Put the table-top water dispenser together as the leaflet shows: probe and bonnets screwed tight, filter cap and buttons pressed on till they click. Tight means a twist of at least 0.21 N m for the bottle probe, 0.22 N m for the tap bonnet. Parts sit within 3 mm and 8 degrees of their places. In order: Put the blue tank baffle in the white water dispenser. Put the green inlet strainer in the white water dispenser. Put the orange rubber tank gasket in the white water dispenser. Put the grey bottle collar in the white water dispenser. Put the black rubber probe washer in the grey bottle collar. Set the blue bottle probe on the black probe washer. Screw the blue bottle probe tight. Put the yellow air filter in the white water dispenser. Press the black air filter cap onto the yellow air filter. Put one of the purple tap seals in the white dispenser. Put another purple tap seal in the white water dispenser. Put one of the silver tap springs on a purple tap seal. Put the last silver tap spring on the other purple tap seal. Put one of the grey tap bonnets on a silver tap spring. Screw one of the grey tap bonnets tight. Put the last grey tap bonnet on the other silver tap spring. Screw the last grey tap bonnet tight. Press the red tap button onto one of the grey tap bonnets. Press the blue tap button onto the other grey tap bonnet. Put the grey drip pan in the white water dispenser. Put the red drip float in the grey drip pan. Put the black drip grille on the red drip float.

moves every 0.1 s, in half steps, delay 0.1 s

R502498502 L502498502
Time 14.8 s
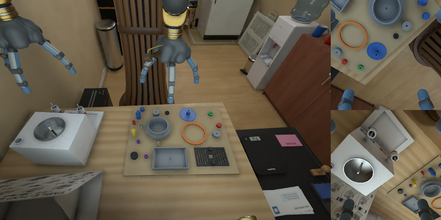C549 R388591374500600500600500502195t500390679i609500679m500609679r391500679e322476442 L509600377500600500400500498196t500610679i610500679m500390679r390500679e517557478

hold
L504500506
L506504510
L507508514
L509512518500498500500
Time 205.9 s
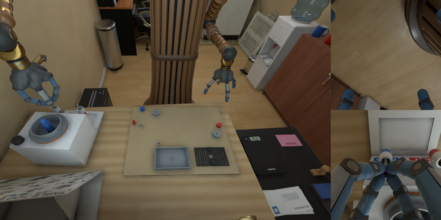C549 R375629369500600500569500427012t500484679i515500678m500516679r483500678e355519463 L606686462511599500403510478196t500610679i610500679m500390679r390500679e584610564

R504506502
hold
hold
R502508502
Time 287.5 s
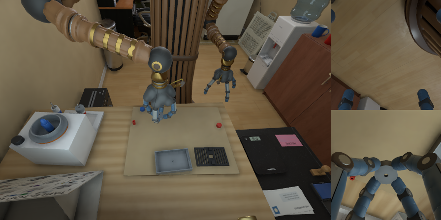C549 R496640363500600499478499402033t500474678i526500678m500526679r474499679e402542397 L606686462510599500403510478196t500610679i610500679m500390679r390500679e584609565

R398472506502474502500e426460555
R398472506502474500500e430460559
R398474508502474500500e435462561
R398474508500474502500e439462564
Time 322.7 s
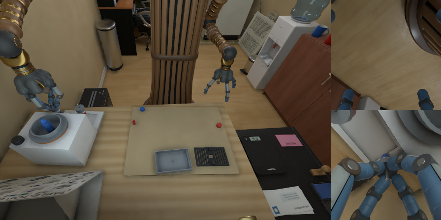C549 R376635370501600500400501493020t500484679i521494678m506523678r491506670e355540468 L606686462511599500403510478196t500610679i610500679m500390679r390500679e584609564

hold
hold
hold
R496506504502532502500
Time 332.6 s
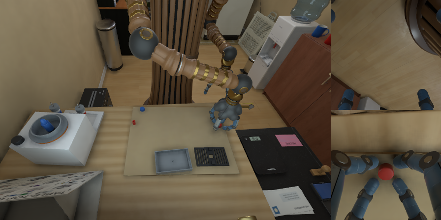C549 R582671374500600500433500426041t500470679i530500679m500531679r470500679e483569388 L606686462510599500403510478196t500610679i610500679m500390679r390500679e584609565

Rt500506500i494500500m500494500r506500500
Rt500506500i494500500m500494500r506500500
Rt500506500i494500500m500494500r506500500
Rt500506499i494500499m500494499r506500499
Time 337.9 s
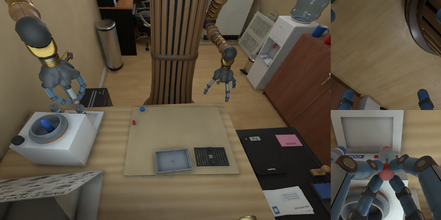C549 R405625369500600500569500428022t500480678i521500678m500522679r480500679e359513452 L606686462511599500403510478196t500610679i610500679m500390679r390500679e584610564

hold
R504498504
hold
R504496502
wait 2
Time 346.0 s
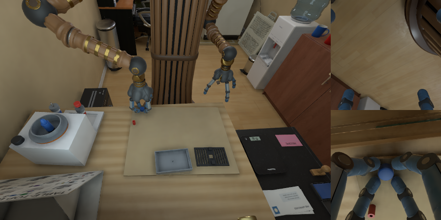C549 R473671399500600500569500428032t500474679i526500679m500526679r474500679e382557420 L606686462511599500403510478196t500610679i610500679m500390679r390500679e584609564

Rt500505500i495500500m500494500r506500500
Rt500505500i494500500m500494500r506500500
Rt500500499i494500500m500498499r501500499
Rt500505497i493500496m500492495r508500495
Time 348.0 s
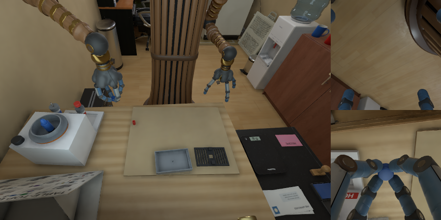C549 R436643392500600500569500428022t500479678i521500678m500521679r479500679e362524442 L606686462511599500403510478196t500610679i610500679m500390679r390500679e584610564

R405454480e484444555
R405454478e488450552
R403456478e490458550
R403458476t500509495i486501492m499485492r515500492e492466546
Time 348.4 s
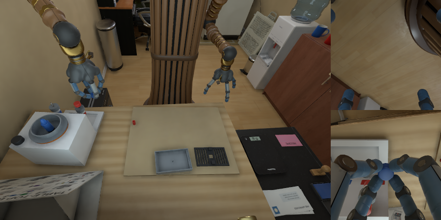C549 R414633388500600500569500428022t500479679i521500678m501521679r479500679e358511455 L606686462511599500403510478196t500610679i610500679m500390679r390500679e584610564

R403462472t500511494i484501491m499483491r516499491e495476536
R405464470t500509496i487501494m499486493r514499493e497484526
R405468466e497488520
R410478460t500510495i486500493m499484492r516500492e498502508
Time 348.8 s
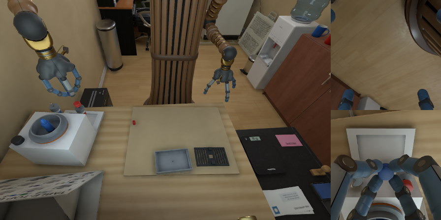C549 R392625381500600500569500428022t500479679i521500678m500521679r479499679e356505464 L606686462511599500403510478196t500610679i610500679m500390679r390500679e584610564

R420486457t500511494i485500491m499484491e500508492
R446500460t500512493i483500490m499482490r518500490
R469510465
R489508480i484501491
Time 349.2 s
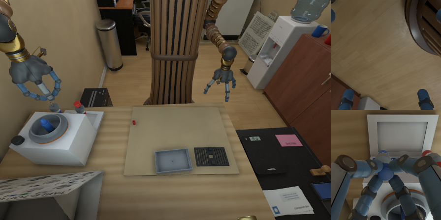C549 R376624371501600500569500428022t500479678i521500678m500521679r479500679e356506463 L606686462511599500403510478196t500610679i610500679m500390679r390500679e584610564

Rt500510495i486501493m499484492r516500492
Rt500508496i488500494m499486493r514500493
Ri489500494m499487493r513500493
R502500502
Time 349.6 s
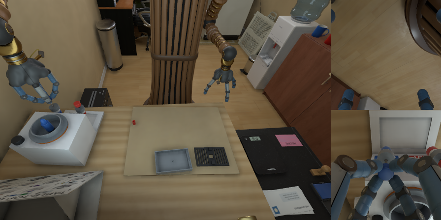C549 R375625370500600500569500428022t500479678i521500678m500521679r479500679e357508461 L606686462511599500403510478196t500610679i610500679m500390679r390500679e584609564

R502504502
R502506502
R502508502
R502508502
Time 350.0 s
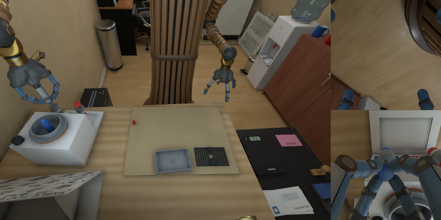C549 R375626370500600500569500428022t500479678i521500678m500521679r479500679e356509461 L606686462511599500403510478196t500610679i610500679m500390679r390500679e584610564

R502508502
R502508502
R502508502
R502508502
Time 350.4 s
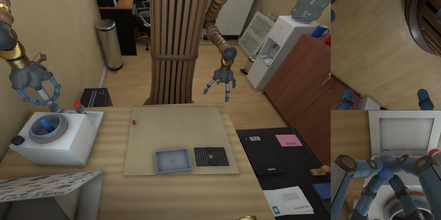C549 R375629370500600500569500428022t500479678i521500678m500521679r479500679e356511461 L606686462511599500403510478196t500610679i610500679m500390679r390500679e584610564

R502510502
R502510502e500506496
R502508502e502500492
R502510502t500510495i486500493m499484492r516499492
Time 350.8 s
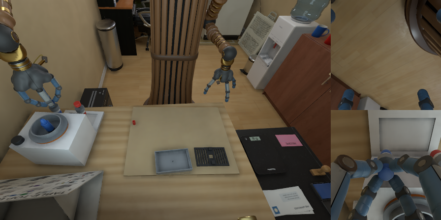C549 R375631369500600500569500428022t500479678i521500678m500521679r479500679e356512460 L606686462511599500403510478196t500610679i610500679m500390679r390500679e584609564

Rt500511494i484500492m499483491r517499491
R502498502t500512494m499482491r518500491
hold
Rr518500490
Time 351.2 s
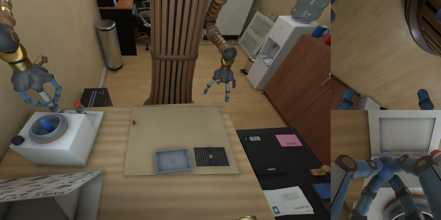C549 R375631369500600500569500428022t500479678i521500678m500521679r480500679e357511459 L606686462511599500403510478196t500610679i610500679m500390679r390500679e584610564

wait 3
R502500504t500507497i491500496m499490495r510500495
Rt500501500i499500500m500499500r501500500
Rt500499500i501500500m500501500r499500500
Rt500498500i502500500m500501500r499500500
Rt500498499i502500499m500502499r498500499
Rt500497499i503500499m500502499r498500499
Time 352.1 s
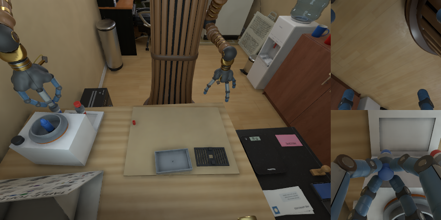C549 R375631369500600500569500428025t500477679i523500679m500522679r478500679e357511460 L606686462511599500403510478196t500610679i610500679m500390679r390500679e584610564

Rt500496500i505500500m500506500r494500500
Ri504500501m500505500r495500500
R502496502
Rm500501500r499500500
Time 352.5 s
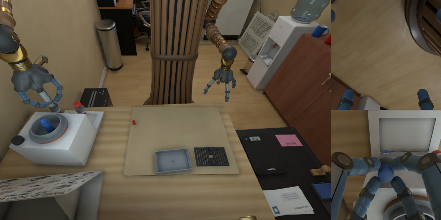C549 R375631370500600500569500428034t500473678i527500678m500527679r473500679e356512460 L606686462511599500403510478196t500610679i610500679m500390679r390500679e584610564

Rt500499500
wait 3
R502476502
R508458500
R534454493
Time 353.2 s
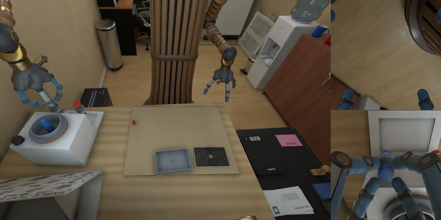C549 R375629370500600500569500428036t500472679i528500679m500528679r472500679e357510460 L606686462511599500403510478196t500610679i610500679m500390679r390500679e584610564

R565460487500498500500t500502500i497500500m500497500r502500500e511474474
R587476479t500503499i495500498m500495498r504500498e516478459
R599490476500498500500t500511495i483500492m500483492r517500492e518496447
R601500476500496500500t500501500i499500500m500499500r501500500e520506441
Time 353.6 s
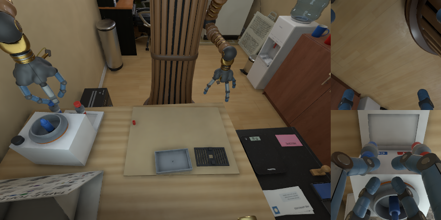C549 R388621367500600500570500428033t500474678i526500679m500526679r474500678e359505455 L606686462511599500403510478196t500610679i610500679m500390679r390500679e584610564

R601506476500496498500t500507497i490500495m500490495r510500495e522508439
R601510478500496498500t500496503i507500504m500506504r493500504e524510439
R601512478t500501499i497500499m500497499r502500499e529516435
R599514476500498500500t500507497i489500495m500490495r510500495e533520431
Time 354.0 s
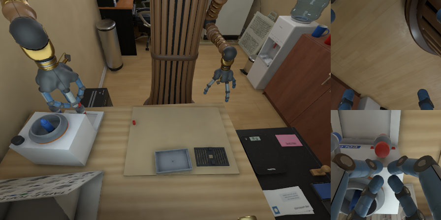C549 R410623361500600500572500430018t500480676i517500675m500517675r482500675e364506442 L606686462511599500403510478196t500610679i610500679m500390679r390500679e584609564

R599516476500496500500t500499501i501500501m500501501r498500501e537522429
R599518476500496500500t500503499i497500498m500496498r503500498e541522430
R599518478498496500500t500493504i511500506m500511506r490500506e543520434
R599520478e547526434
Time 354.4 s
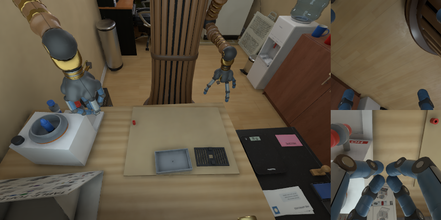C549 R432627355500600501573501432016t500480677i516500675m500516675r483500675e372510426 L606686462511599500403510478196t500610679i610500679m500390679r390500679e584609564

R599522478500496498500e551526434
R597522476
R597522478498496500500
R597524478e560532440
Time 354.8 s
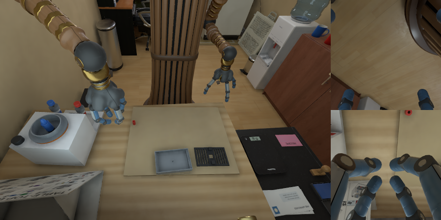C549 R453632349500600501575500434028t500476679i523500679m500523679r477500679e384516411 L606686462511599500403510478196t500610679i610500679m500390679r390500679e584609564

R597526478498496500500e566532441
R597528478e572532443 Le500504498
R597530478500498500500e572534449
R597528478498496500500e576534451
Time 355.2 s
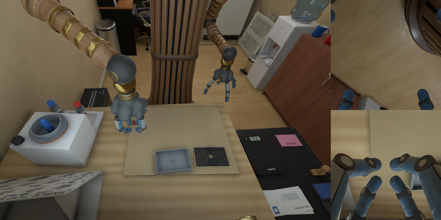C549 R475639344500600500576500435028t500476679i523500679m500524679r476500679e399523398 L606686462511599500403510478196t500610679i610500679m500390679r390500679e584609564

R595530478498496500500e582534453
R593534478e582536459
R591534478498496498500e584538463
R587538481e575540473
